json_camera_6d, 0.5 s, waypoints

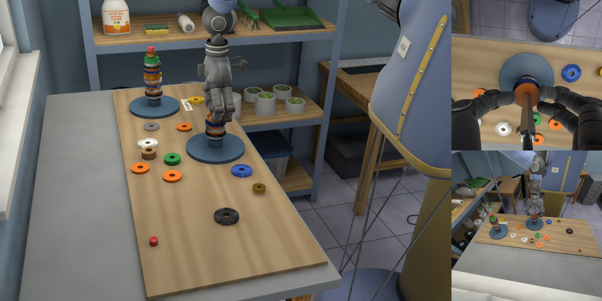R -27 -94 1241, -3 86 50, 30 49 -82, 38, tips 0 -32 159, 15 29 160, -15 29 161. Base. Camera 668, 2 -86 -51
{"arm": {"position": [-0.027, -0.094, 1.241], "rotation": [0.952, -0.131, 0.275, 0.304, 0.487, -0.819], "gripper": 0.038, "thumb": [0.000, -0.032, 0.159], "index": [0.015, 0.029, 0.160], "middle": [-0.015, 0.029, 0.161]}, "base": [0.000, 0.000, 0.000]}

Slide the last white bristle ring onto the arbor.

{"arm": {"position": [-0.027, -0.194, 1.183], "rotation": [0.950, -0.132, 0.285, 0.312, 0.483, -0.818], "gripper": 0.059, "thumb": [0.000, -0.041, 0.167], "index": [0.015, 0.041, 0.169], "middle": [-0.015, 0.041, 0.169]}, "base": [0.000, 0.000, 0.000]}
